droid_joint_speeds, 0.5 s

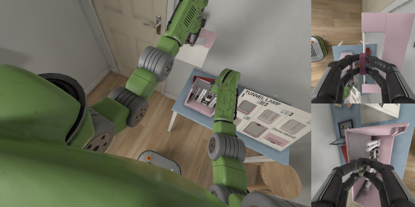R joints -9 1 61 39 146 92 -13, 659 -137 227, 42 -4 -91, -90 9 -42, 0, tips 19 -5 145, 18 5 145, -18 5 146, -18 -5 146. L joints -9 52 40 29 130 133 -48, 725 104 468, 27 -3 -96, 95 -12 27, 8, tips 19 11 146, 18 -14 146, -18 -13 146, -18 12 146. Torso joints 781. Base. Head 24 62. Camera 94 26 888, 43 19 -88, 41 -91 0

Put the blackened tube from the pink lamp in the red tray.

[0.00, -0.02, 0.08, 0.02, -0.03, 0.10, -0.05, 1.00, 0.000, 0.004, -0.004, 0.000, -0.007, -0.007, 0.000, -0.007, -0.007, 0.000, 0.006, -0.007, 0.00, 0.00, 0.00, 0.00, 0.00, 0.00, 0.00, 1.00, 0.000, -0.002, -0.002, 0.000, 0.002, -0.002, 0.000, 0.000, 0.000, 0.000, 0.002, 0.002, 0.000, 0.000, 0.000, 0.000, 0.00, 0.00]
